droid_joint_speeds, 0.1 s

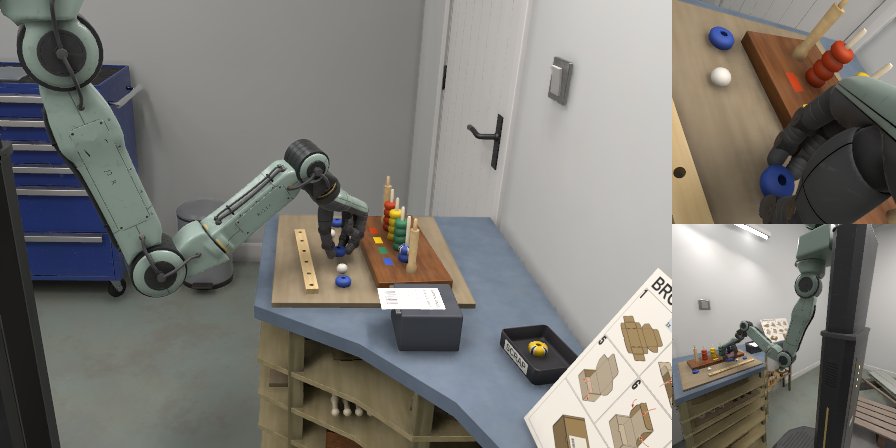R joints -18 11 115 13 -91 -18, 552 224 869, 0 -1 -100, 76 65 0, 25, tips 19 33 148, 31 78 150, 8 77 150, -13 51 67. Torso joints 607. Base. Camera 391 -1043 1474, 11 91 -39, 99 -10 4

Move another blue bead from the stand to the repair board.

[0.00, -0.05, -0.09, 0.00, 0.14, -0.04, 0.91, 0.000, 0.000, 0.000, 0.000, 0.000, 0.000, 0.000, 0.000, 0.000, 0.000, 0.000, 0.000, 0.000, 0.000, 0.000, 0.00]
